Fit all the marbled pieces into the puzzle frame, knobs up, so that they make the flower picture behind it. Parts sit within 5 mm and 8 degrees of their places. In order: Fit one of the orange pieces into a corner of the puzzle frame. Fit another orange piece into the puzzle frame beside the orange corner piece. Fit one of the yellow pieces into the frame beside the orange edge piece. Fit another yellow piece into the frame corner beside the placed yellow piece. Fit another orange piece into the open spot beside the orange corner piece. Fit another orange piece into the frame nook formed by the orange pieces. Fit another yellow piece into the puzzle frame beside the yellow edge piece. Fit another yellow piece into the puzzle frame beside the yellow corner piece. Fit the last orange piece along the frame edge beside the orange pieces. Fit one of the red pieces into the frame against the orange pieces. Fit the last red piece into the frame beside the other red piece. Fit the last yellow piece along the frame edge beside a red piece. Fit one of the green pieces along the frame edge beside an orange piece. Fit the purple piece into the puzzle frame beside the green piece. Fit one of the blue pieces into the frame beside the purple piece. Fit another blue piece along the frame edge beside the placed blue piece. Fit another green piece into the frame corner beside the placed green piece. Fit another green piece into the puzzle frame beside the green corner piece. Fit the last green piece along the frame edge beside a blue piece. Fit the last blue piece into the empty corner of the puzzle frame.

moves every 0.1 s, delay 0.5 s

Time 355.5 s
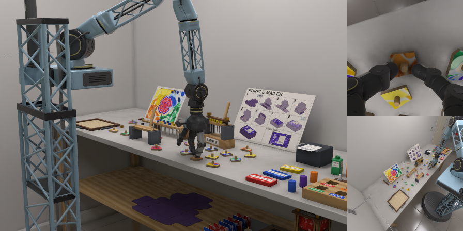C511 R523640737500600500461500592019t500478676i530624657m500520678r470624657e499458731

R500500500
hold
hold
R499500500
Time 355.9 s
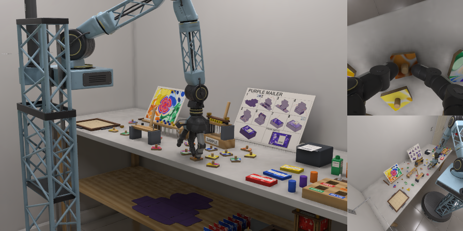C511 R523642736500600500461500592019t500478676i530624657m500520678r470624657e500459731

hold
hold
hold
Rt500503500m500497500
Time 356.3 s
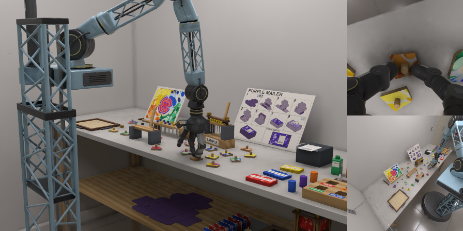C511 R523642736500600500461500592019t500477676i530624657m500520678r470624657e500459731

Rt500505500m500496500
Rt500502500m500496500
Rt500499500m500496500
Rt500501500m500499500
Rt500504499i500498502m500496498r500498502
Rt500507498i500494505m500492497r500494505
Rt500508497i500493506m500489496r500493506
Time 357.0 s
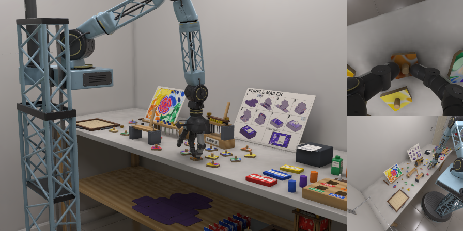C511 R523642736500600500461500592014t500480676i530624657m500517678r470624657e500459731

Rt500508497i500492506m500490496r500492506
Rt500509497i500492506r500492506
R499496500i500492506r500492506
R499489500i500492505m500492497r500492505
R496477504500499500500i500492505m500491497r500492505
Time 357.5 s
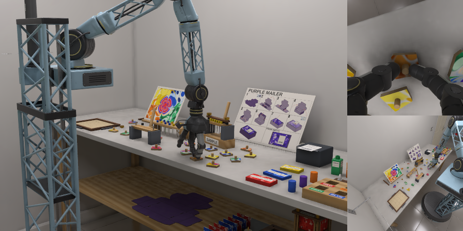C511 R523642736500600500461500592011t500480676i530622659m500515677r470622659e500459731

R491464510500497500500i500492505r500492505
R482462521500495500500i500492505r500492505
R473468532500493500500i500491504r500491504
R464475542500490500500
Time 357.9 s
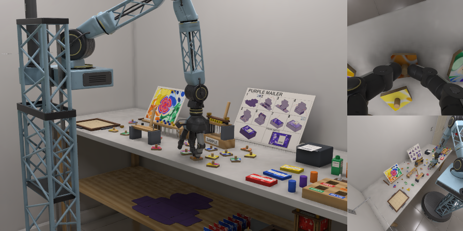C511 R523641736500600500461500592007t500483675i530611667m500513677r470611667e500459731

R458478550500488500500t500506498i500495502r500495502
R455480552500488500500
R456482552500489501500
R458483549500489501500
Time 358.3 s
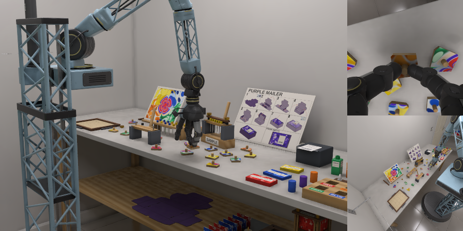C511 R518628742500600500456500590007t500483675i530601673m500513677r470601673e493447732

R460484547500489501500
R460486547500489501500
R461489546500490501500
R461490545500490501500
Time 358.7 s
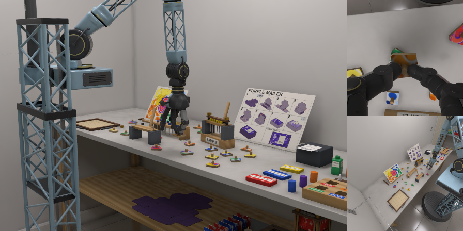C511 R501619761501600500442501582007t500482675i530595676m500513677r470595676e484436752

R462491544500490500500
R462493544500490500500
R462495543500490500500
R462497543501490501500
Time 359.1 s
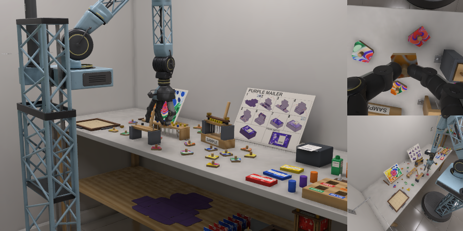C511 R484612780500600500431501572007t500482675i530595676m500513677r470595676e473429772

R462499543501490501500
R461500543500491501500
R460500545500490500500
R458500546501490500500
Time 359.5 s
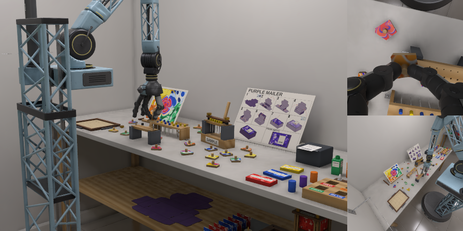C511 R468609798501600499421501562007t500482675i530595676m500513677r470595676e460425790

R454500549501489500500
R451500552500488501500
R449500554500487501500
R449500553500487501500
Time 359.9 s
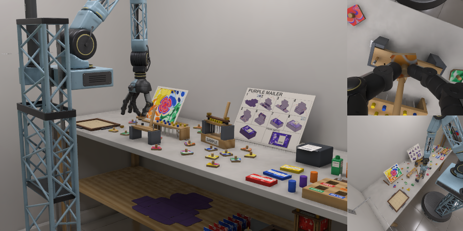C511 R455609813500600499414500552007t500482675i530595676m500513677r470595676e447424804

R449501552501488500500
R448502553501488500500
R448504553501487500500e469512523
R450505552500487501500e472514523
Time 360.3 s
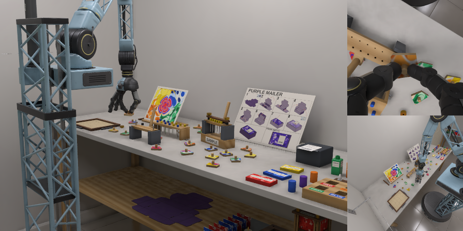C511 R434609835500600499407501536007t500482675i530595676m500513677r470595676e431425816

R450507551500487501500e475517523
R450508551501488501500e477519523
R450509551501488500500e478522524
R451509550501488500500
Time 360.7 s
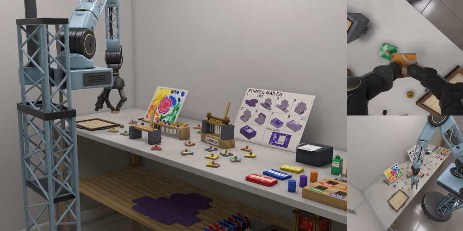C511 R413609857501600500402501519007t500482675i530595676m500513677r470595676e417428826

R451511550501487500500
R451512550501487501500
R451513550501487501500
R452514550501488500500
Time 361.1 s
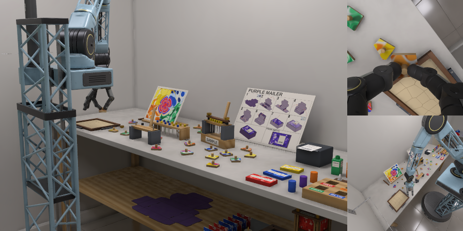C511 R392613877500600499400500501007t500482675i530595676m500513677r470595676e406435835

R452515549501488500500
R453516547501488500500
R460517542501489500500
R467518534501491501500
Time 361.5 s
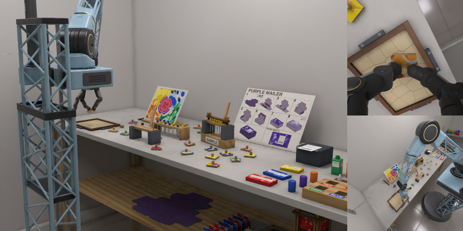C511 R372617898500600499401500483007t500482675i530595676m500513677r470595676e398445845

R478522524501495501500
R488526514501497500500
R495524506
R498517502
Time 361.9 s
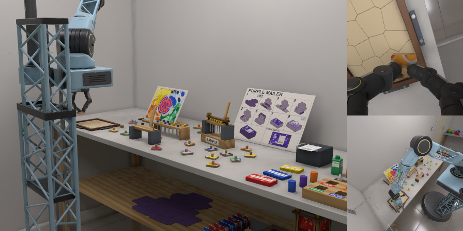C511 R352624917501600499406500466007t500482675i530595676m500513677r470595676e390461855

R501508499
R501502499
hold
hold
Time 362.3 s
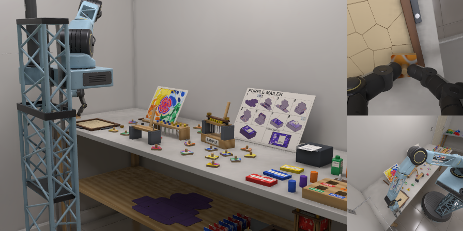C511 R344633926501600499409500460007t500482675i530595676m500513677r470595676e385475861

R501500500
hold
hold
R501501499500498500500e497499499
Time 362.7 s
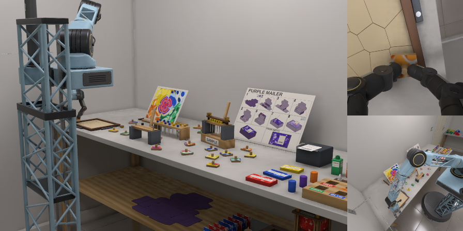C511 R344636926501600500409500460007t500482675i530595676m500513677r470595676e383479863

R503502498500495499500
R504503497500494498500
R504503497500494498500
R503504498
R501505499
R500505499
